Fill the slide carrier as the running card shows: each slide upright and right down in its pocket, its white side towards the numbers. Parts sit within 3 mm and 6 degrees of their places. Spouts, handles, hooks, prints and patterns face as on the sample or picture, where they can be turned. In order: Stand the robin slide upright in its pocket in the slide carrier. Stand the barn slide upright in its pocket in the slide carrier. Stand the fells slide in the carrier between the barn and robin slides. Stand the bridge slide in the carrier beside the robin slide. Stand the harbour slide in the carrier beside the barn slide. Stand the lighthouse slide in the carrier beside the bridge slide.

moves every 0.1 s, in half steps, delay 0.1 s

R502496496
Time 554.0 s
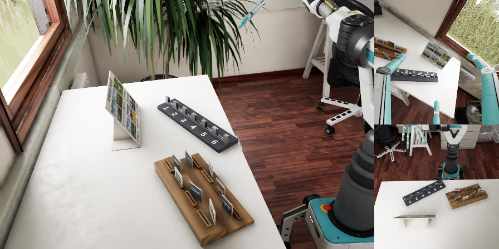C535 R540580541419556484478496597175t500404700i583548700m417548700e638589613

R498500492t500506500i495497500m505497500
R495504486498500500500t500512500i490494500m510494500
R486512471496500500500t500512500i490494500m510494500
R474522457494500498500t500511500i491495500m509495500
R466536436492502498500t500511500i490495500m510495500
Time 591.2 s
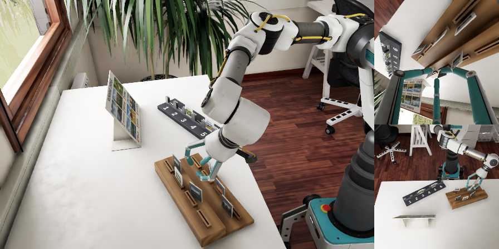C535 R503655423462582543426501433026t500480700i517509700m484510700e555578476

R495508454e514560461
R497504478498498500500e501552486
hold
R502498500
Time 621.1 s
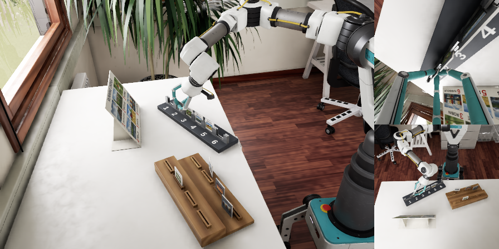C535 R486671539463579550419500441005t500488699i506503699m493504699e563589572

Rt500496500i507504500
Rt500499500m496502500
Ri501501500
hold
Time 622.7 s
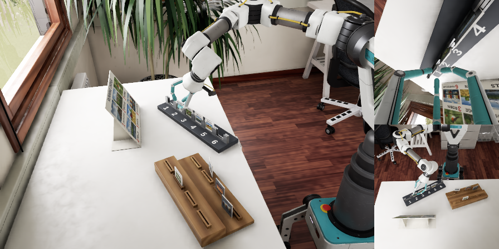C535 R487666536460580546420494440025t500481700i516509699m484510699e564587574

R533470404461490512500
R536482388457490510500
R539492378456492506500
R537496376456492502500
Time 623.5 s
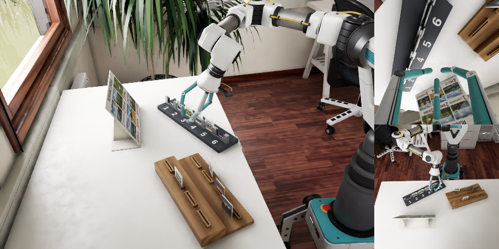C535 R498662497454589502426462444026t500481700i517509699m484510699e566590577

R535498374457490484500e483528479
R533498374459492480500
R533498372461492478500
R533498372463492474500
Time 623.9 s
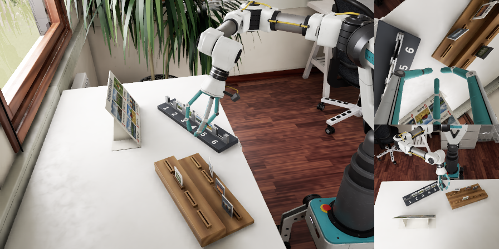C535 R504662474463590478424457450026t500481700i517509699m484510699e563594573

R533498372466492472500
R531498372468492468500
R531500370470492466500
R531500370472492464500
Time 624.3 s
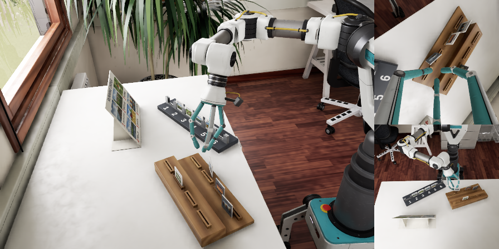C535 R510662449482589458419463455026t500481700i517509699m484510699e556602561

R531500370476492463500
R531500370480492461500e465542402
R529502369484490459500
R529504371488490457500
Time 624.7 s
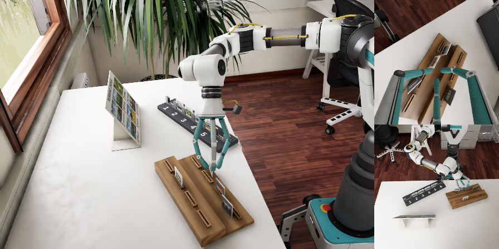C535 R516662430501585448414474455026t500481700i517509699m484510699e551608550

R524508385492490458500
R521512403496492460500
R516512431498494468500
R513510455499494478500
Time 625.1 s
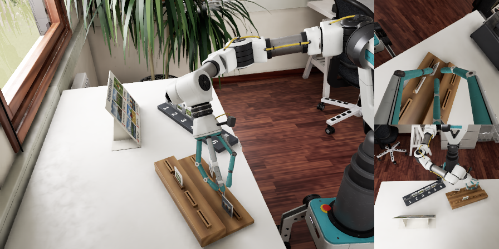C535 R521663411525580446413494451026t500481700i517509699m484510699e547613530

R507504476
hold
R502498496
hold
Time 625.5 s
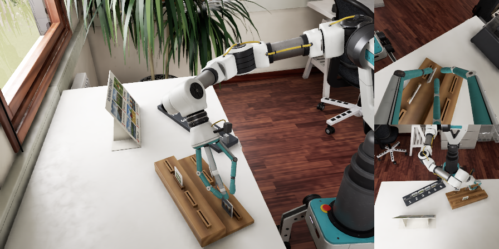C535 R522664407531578446414500449026t500481700i517509699m484510699e547616521

hold
hold
hold
R500500500
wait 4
R506502498502502498500
R508508498
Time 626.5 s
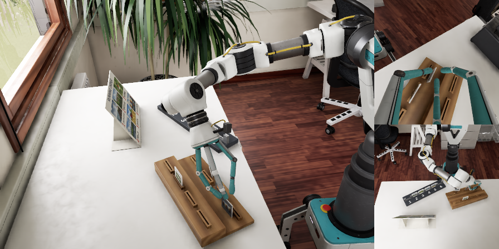C535 R522664407531578446414499449026t500481700i517509699m484510699e547616521

R508520498
R504530498
R502534498
R502532498
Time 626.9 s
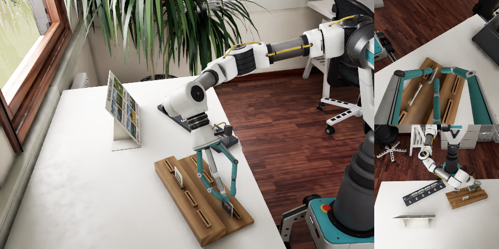C535 R523667407532578446413501450026t500481700i517509699m484510699e547617521

R502526498
R502518498
hold
hold
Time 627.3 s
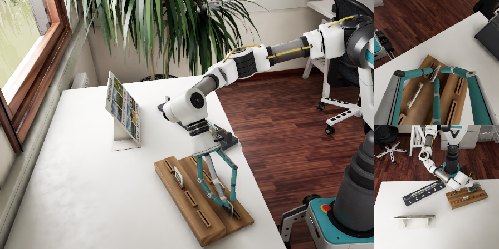C535 R523672407532578446413501450026t500481700i517509699m484510699e547620521

hold
hold
Rt500505500i496498500m504497500
hold
Rt500505500i496498500
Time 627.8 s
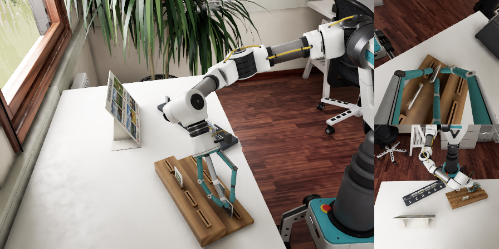C535 R523673407532578446413501450021t500483700i515508699m485509699e548620521

Rt500505500i496498500m504498500
Rt500505500i496498500m504498500
Rt500505500i496498500m504498500
Rt500505500i496498500m504498500
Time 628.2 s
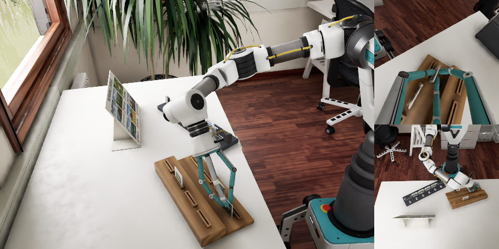C535 R523673407532578446413501450009t500490700i510506699m490506699e548620521

Rt500505500i496498500m504498500
Rt500501500i496497500m504497500
Ri495497500m499500500
R502500498i495496499
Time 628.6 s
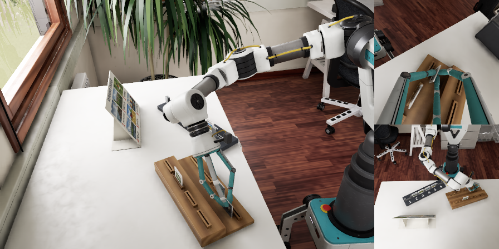C535 R523673407532578446413501450004t500491700i507505700m493505700e548620521

Rt500506498i497497498m504497498
Rt500511496i493494496m511493496
Rt500515494i487491493m516490493
Ri486490493
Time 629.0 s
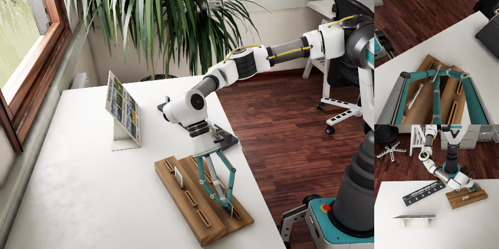C535 R523673407532578446413501450001t500493699i505504699m495504699e548620521

Rt500514495m513490494
Rt500513495i487489493
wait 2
R502490498
R502480500
R502460500500502500500
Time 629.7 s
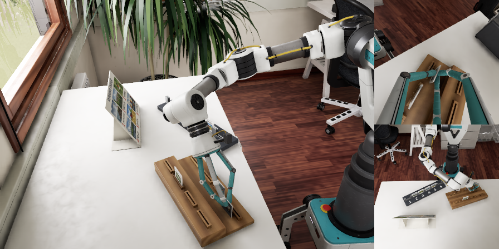C535 R523672407532578446413501450000t500493699i504504699m495504699e547620521

R504442502500506500500
R504426508502514500500
R505422516502526500500i488488494m513489494
R507430526502536502500
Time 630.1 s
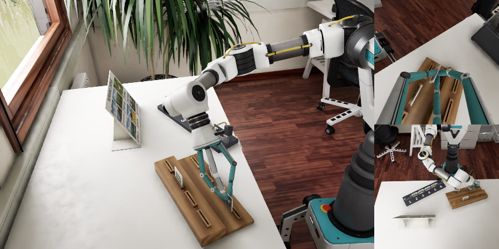C535 R523665407530578445412501453000t500493699i504504699m495504699e547616523

R510446537502544502500e505462582
R510464543502546500500
R509480547502548500500
R509492549502548498500
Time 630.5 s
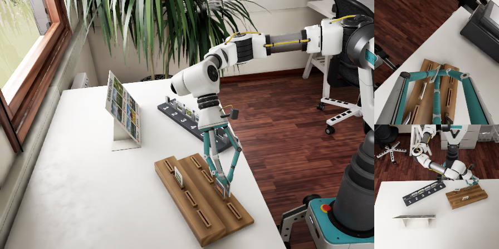C535 R523655412516579441403500474000t500493699i505503699m495504699e547610536

R509498549502548498500m512488494
R511498547504548498500
R509498547504550500500
R509498547504550500500
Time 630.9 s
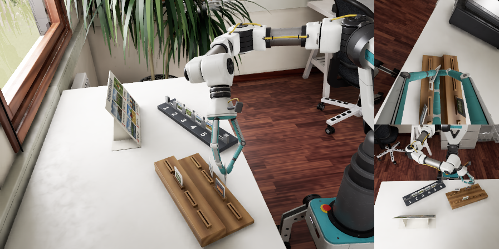C535 R523654421500580440400501502000t500493699i505503699m495503699e550605548

R509498547504550500500
R509498547504548498500
R510498545504550498500i489488494m512489494
R510498545502550498500
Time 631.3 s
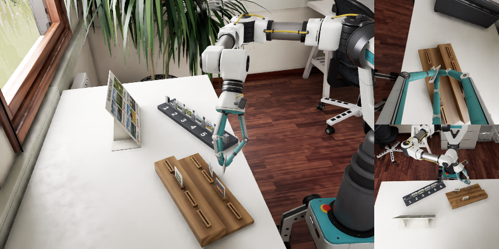C535 R523654429483581444404501530000t500493699i505503699m495503699e553599556

R510498545502550498500
R510498545502550498500
R508496544504550498500
R508496542504550498500e504472506
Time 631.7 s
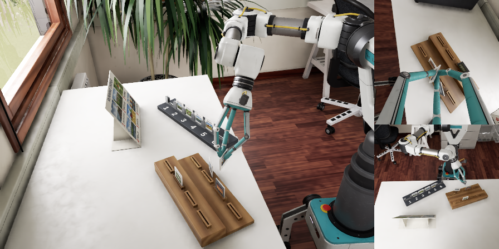C535 R524654438467582452419501558000t500492699i505503699m495503699e555594561

R508496542504550498500e502474502
R508498542502550498500m511489494e500478496
R508498542502550498500
R506498542502550498500
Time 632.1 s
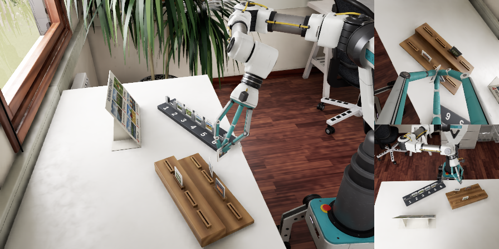C535 R524654447456583464438501579000t500492699i505503699m495503699e555589560

R506498542502550498500
R506498542502548498500
R506498544502550498500
R506498542502550498500
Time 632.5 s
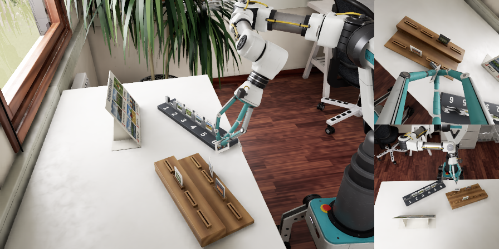C535 R524654454450583477460501591000t500492699i505503699m495503699e555588559

R506496542502550498500
R504496540502550498500i490487494m510488494
R504496542502548498500
R504498542502548498500
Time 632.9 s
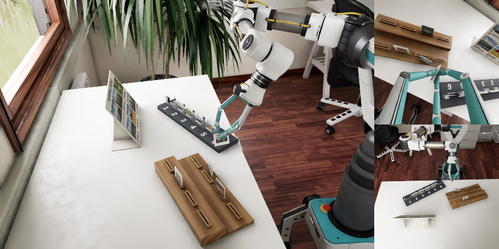C535 R524654462447584492487501599000t500492699i505503699m495503699e553587556

R504498542502550498500
R504498542500550498500
R504498542500550498500
R504498542500548498500e500486494
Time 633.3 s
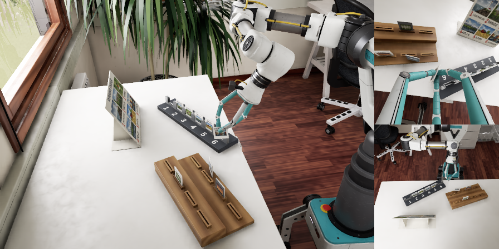C535 R524654471448585507515501599000t500492699i505502699m495503699e552587553

R502498542500550498500e502464494
R502498542500550498500e504446492
R500498542500550498500e504452494
R500504542500550498500t501514495m509489495e506452498
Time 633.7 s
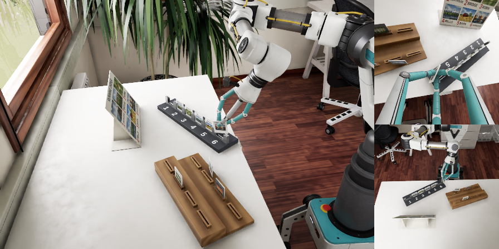C535 R525655479453586521542501591000t500492699i505502699m495503699e552582551

R500510542500550498500e504470498
R500516536500548498500e502476494
R500522530500544498500e500484492
R499520522500536498500e500486494
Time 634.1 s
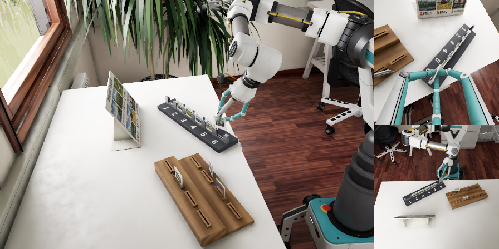C535 R525656487462586533566501575000t500492699i505502699m495502699e553576550

R501512514498526500500
R502506506
R502502502500506500500
R502500500500502500500
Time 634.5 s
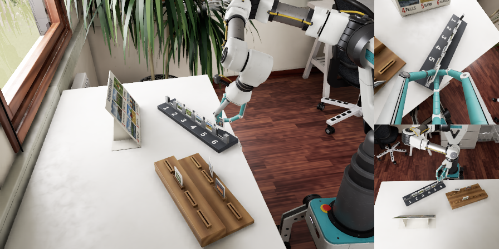C535 R525659491468587538578501562000t500492699i505502699m495502699e553574548

R502498498
Rt501514495i490488494m508488495
hold
hold
